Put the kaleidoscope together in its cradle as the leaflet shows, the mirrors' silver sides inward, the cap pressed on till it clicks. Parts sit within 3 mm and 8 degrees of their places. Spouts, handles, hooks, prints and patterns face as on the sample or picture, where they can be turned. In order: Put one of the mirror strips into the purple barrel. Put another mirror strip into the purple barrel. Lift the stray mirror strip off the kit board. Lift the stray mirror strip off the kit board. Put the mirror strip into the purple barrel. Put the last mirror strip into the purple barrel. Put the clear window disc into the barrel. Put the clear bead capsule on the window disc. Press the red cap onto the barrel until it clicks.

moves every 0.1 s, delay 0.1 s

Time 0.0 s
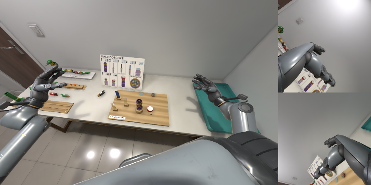C552 R584595346413487547545514588096t517487622i529606624m506607625r482607621e583609218 L407575336582487555557515419096t517513622i529394624m506393625r482393621e385589202 E484551

hold
B499500497
B496500489
B491500477
R502500498 L502499499 B487500464
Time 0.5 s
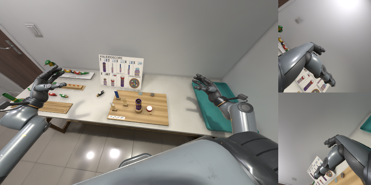C552 R584595346413487547545514588096t517487622i529606624m506607625r482607621e583609219 L407575336582487555557515419096t517513622i529394623m506393625r482393621e385589201 E484551

B484501454
B480501445
B477501439
R500499499 L500500500 B474502433
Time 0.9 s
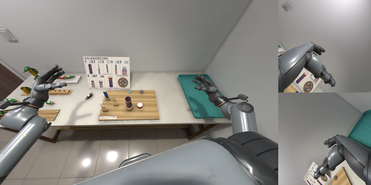C552 R584595346413487547545514588096t517487622i529606624m506607625r482607621e582609221 L407575336582487555557515419096t517513622i529394623m506393625r482393621e385589200 E484551

R500499498 B473502428
R501499498 L501499499 B472502425
B471502424
B471502423
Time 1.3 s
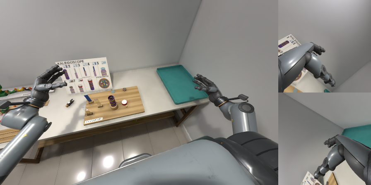C552 R584595346413487547545514588096t517487622i529606624m506607625r482607621e582609222 L407574337582487555557515419096t517513622i529394623m506393625r482393621e385590200 E484551

B471502425
B473502428
B475502433
B477502441
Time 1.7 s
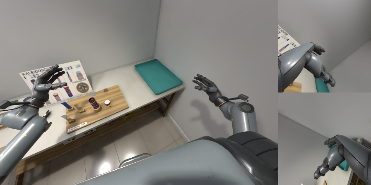C552 R584595346413487547545514588096t517487622i529606623m506607625r482607621e582609222 L407574337582487555557515419096t517513622i529394623m506393625r482393621e385590201 E484551

B480501450
B484501459
R498500501 L498500500 B488501467
B491501477
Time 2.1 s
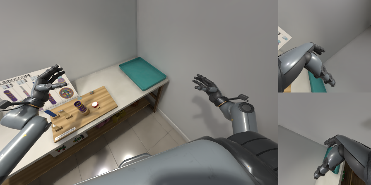C552 R584595346413487547545514588096t517487622i529606624m506607625r482607621e582609220 L407574337582487555557515419096t517513622i529394623m506393625r482393621e385590202 E484551

B496501489
R498500502 L498501500
R498500502 L498501500
hold
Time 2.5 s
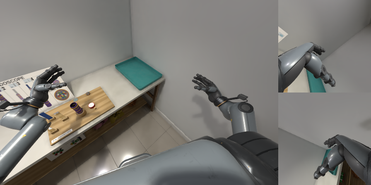C552 R584595346413487547545514588096t517487622i529606623m506607625r482607621e583609218 L406574337582487555557515419096t517513622i529394623m506393625r482393621e385589202 E484551

hold
hold
B500500500 E503500
E520498
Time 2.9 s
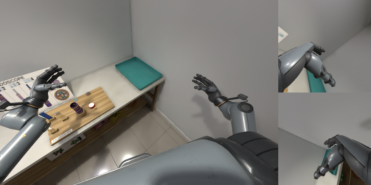C552 R584595346413487547545514588096t517487622i529606623m506607625r482607621e583609218 L407574337582487555557515419096t517513622i529394623m506393625r482393621e385589202 E484551

E549496
E583494
E611492
E626490
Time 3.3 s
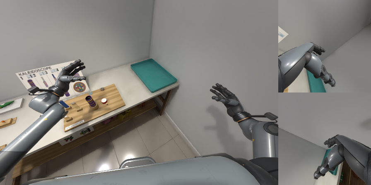C551 R608595323426487566564514575096t517487622i529606623m506607625r482607621e578609199 L433575355593487535536515408096t517513622i529394623m506393625r482393621e381590229 E497550

E626490
E608492
E577494
hold
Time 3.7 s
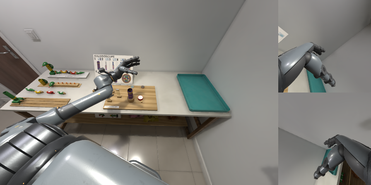C548 R639596256468487594593514533096t517487622i529606624m506607625r482607621e551610164 L504576371598487484486515402096t517513622i529394623m506393625r482393621e396590288 E527548

hold
hold
hold
hold
hold
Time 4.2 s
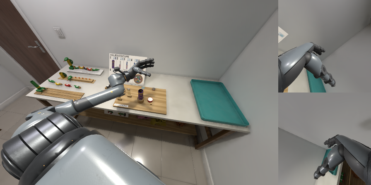C548 R641596242478487597596514524096t517487622i529606624m506607625r482607621e544610159 L518576369596487474476515404096t517513622i529394623m506393625r482393621e402591298 E533547

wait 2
Lr501507501
Lr503532498
Lr505561475
Lr504556450
Lr502530454
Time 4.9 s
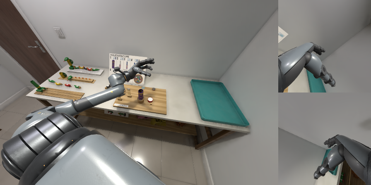C548 R641596242478487597596514524096t517487622i529606623m506607625r482607621e544610159 L518576369596487474476515404096t517513622i529394623m506393625r486444608e402591298 E533547

hold
Lr500501493
Lr500500495
L498501501t500495501i500504501m500505500
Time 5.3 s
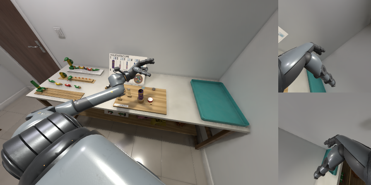C548 R641596242478487597596514524096t517487622i529606624m506607625r482607621e544610159 L518576369596487474476515404096t517513622i529394623m506393625r487461571e402591298 E533547

L495504502500500502500t500490502i499510501m500511500r500499497
L490510505501499504500t500486502i499511501m500512500
L484517508502498506500t500488501i499512500m500512500
L477523512502498508500t500493500i499511500m500512500
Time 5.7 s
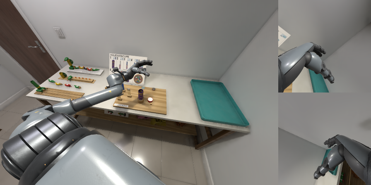C548 R641596242478487597596514524096t517487622i529606623m506607625r482607621e544610159 L514579371596491475476515404081t517502624i528405625m506405625r487460567e400588298 E533547

L470529516502498511500i499509500m500506500
L467533518502497512500t500497498i500504500m500505500
L465535518503497513500t500502500i500501500m500501500
L465535518503497513500t500494501i500504500m500506500r500500499
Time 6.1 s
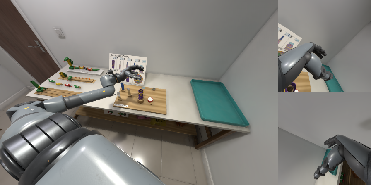C548 R641596242478487597596514524096t517487622i529606624m506607625r482607621e544610159 L501593378597508479478515404064t517495624i527415625m506414625r487460567e395580297 E533547

L466535518502497513500t500496500i500501500m500502500r500501500
L466535518502497513500t500498500r500500501
L466535518503497513500t500499499r500500501
L466535518503497513500t500499500i500501500m500501500r500499500
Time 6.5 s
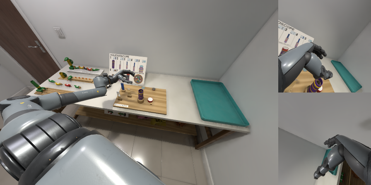C548 R641596242478487597596514524096t517487622i529606623m506607625r482607621e544610159 L485610387594529484479514403060t517493624i527416625m506416625r487460567e393573298 E533547

L466536518502496513500t500491500i500505500m500505500r500500497
L466534519502496513500t499500500i500500499m500501500r500500499
L468533518502497513500t500500499i500498500m500498500
L473532515502497512500t500502500m500497500r500500501
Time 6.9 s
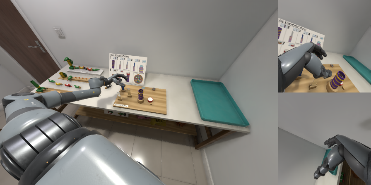C548 R641596242478487597596514524096t517487622i529606624m506607625r482607621e544610159 L470626395588547490481514403054t517489624i527418624m506419625r487460566e395572301 E533547

L483529511501498509500r500500501
L493524506501499506500
L502515502
L505509499
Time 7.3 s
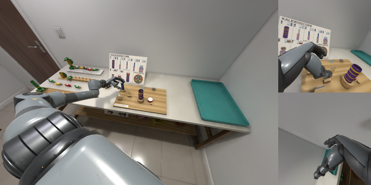C548 R641596242478487597596514524096t517487622i529606624m506607625r482607621e544610159 L464638399582557493482514403057t517490624i527416625m506416625r487460567e398575304 E533547

L503504499
hold
hold
L501500500t500499500i500502500m500502500
L503502500t500493500i499507500m500508500
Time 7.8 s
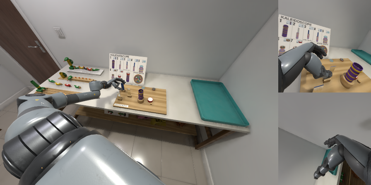C548 R641596242478487597596514524096t517487622i529606623m506607625r482607621e544610159 L465640399582557493482514403057t517490624i527416625m506416625r487460567e399577304 E533547

L505503499t500489500i499512500m500512500
L506504499t500489500i499512500m500512500
L507504500t500490500i499512500m500512500
L506504500t500490500i499511500m500511500
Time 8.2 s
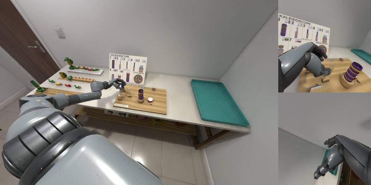C548 R641596242478487597596514524096t517487622i529606623m506607625r482607621e544610159 L467641399582557493482514403034t517479624i526429625m506429625r487460567e399578305 E533547

L506505499t500490500i499506500m500506500
L506505499t500495500i500504500m500504500
L506504499t500499499i500503499
L506504499t500498500i500502500
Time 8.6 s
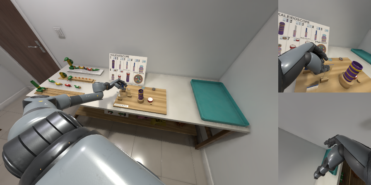C548 R641596242478487597596514524096t517487622i529606623m506607625r482607621e544610159 L470643399582557493482514403016t517470624i525437625m506438625r487460567e400580305 E533547

L507504499t500498500
L507504500500501500500t500498500
L506505499
L506505499
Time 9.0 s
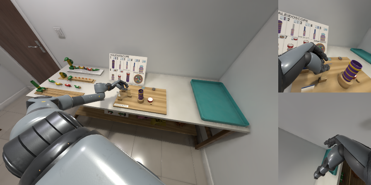C548 R641596242478487597596514524096t517487622i529606623m506607625r482607621e544610159 L473645398582557492481514403013t517468624i525439625m506439625r487460567e402582306 E533547

L506505499
L506504499t500497500i500504500m500503500
L505504499t500495500i499506500m500506500
L504504499t500495500i499507500
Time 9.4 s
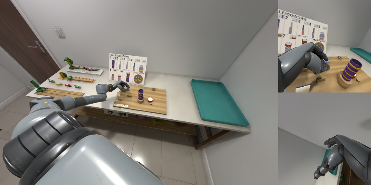C548 R641596242478487597596514524096t517487622i529606624m506607625r482607621e544610159 L476647398582557492481514403009t517466624i525441625m506440625r487460567e403583306 E533547

L502502499t500495500i499507500m500506500
L501500500t500495500m500505500
Lt500499500i500504499m500501500
Lt501492497i499506497m500503498r500500499
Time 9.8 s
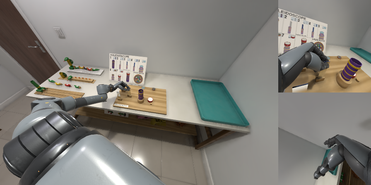C548 R641596242478487597596514524096t517487622i529606623m506607625r482607621e544610159 L476648398582557492481514403000t517462624i524446626m506447625r487460567e403584306 E533547

Lt502485494i499509496m500506496r500500497
Lt502480491i499511495m500508495
Lt502481492m500507496r500500497
Li499512495m500507496r500500497
Lr500500497
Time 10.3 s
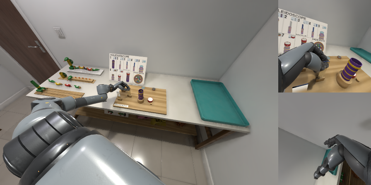C548 R641596242478487597596514524096t517487622i529606624m506607625r482607621e544610159 L476648398582557492481514403000t517461623i524447625m506448624r487460564e403584306 E533547

Lr500500497
hold
L500496500r500499497
L500490500
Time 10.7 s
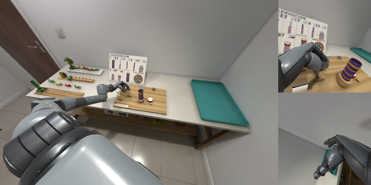C548 R641596242478487597596514524096t517487622i529606623m506607625r482607621e544610159 L476648398582557492481514403000t517461623i524447625m506448624r487460560e403584306 E533547

L500483499
L500477499r500499499
L501471500
L500467499
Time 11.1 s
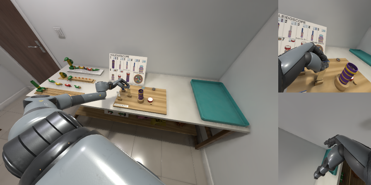C548 R641596242478487597596514524096t517487622i529606623m506607625r482607621e544610159 L476639398582557492481514403000t517461623i524447625m506448624r487458557e401580305 E533547

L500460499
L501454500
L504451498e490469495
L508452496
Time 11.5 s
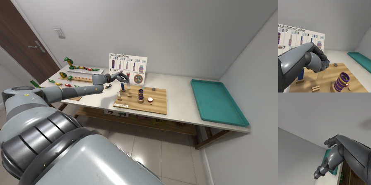C548 R641596242478487597596514524096t517487622i529606624m506607625r482607621e544610159 L477621397582557492481514403000t517461623i524447625m506448624r487458557e396567305 E533547

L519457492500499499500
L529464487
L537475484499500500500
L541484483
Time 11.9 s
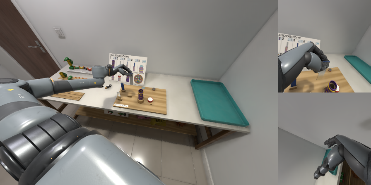C548 R641596242478487597596514524096t517487622i529606624m506607625r482607621e544610159 L486604393582557493482514403000t517460623i524447625m506448624r487458557e393557303 E533547

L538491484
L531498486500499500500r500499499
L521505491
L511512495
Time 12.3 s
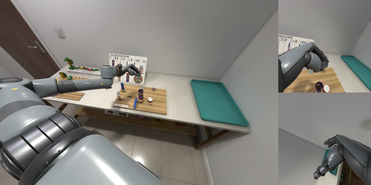C548 R641596242478487597596514524096t517487622i529606624m506607625r482607621e544610159 L501601386582557493483513402000t516457622i524449624m506450622r486457557e394558305 E533547

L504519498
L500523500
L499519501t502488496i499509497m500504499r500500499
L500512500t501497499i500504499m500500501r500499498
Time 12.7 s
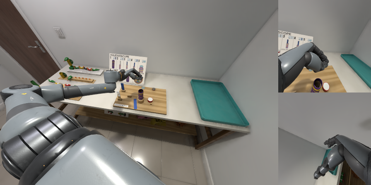C548 R641596242478487597596514524096t517487622i529606624m506607625r482607621e544610159 L503609385582557493483513402000t516457622i524449624m506450622r486457556e396566306 E533547

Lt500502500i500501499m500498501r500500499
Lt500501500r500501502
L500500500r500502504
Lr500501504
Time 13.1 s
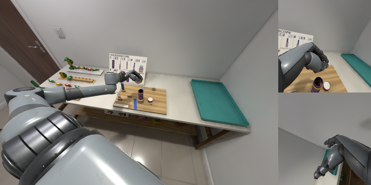C548 R641596242478487597596514524096t517487622i529606623m506607625r482607621e544610159 L503611386582557493483513402000t516460622i524448624m506449624r486457556e396569305 E533547

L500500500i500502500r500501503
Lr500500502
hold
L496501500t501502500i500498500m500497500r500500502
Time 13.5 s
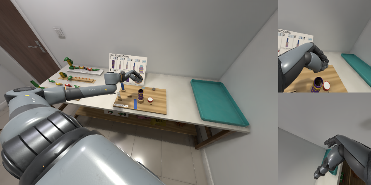C548 R641596242478487597596514524096t517487622i529606624m506607625r482607621e544610159 L503611385582557493483513402000t516460623i524448625m506448624r487458560e396569305 E533547

L490504501t500509501i501491501m500490501r500501504
L482507501t501513501i501490500m500486501r500501505
L474510502i501486501m500488501r500501505
L464514503i501491499
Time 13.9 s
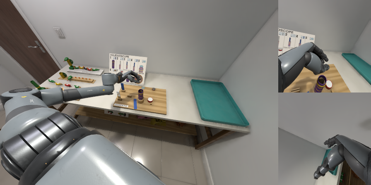C548 R641596242478487597596514524096t517487622i529606624m506607625r482607621e544610159 L497613386582557493483513402014t517470624i525440625m506437624r487459565e395569303 E533547

L457516503r500500501
L454518503500500499500
L452519503
L452519503e495502489
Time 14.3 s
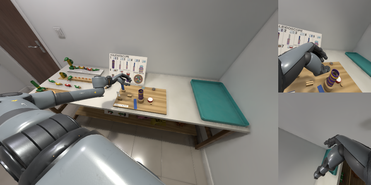C548 R641596242478487597596514524096t517487622i529606623m506607625r482607621e544610159 L479621387582557493483513402024t517473624i525433624m506433625r487460567e391567297 E533547

L452518503
L452519503
L453518504
L457517503
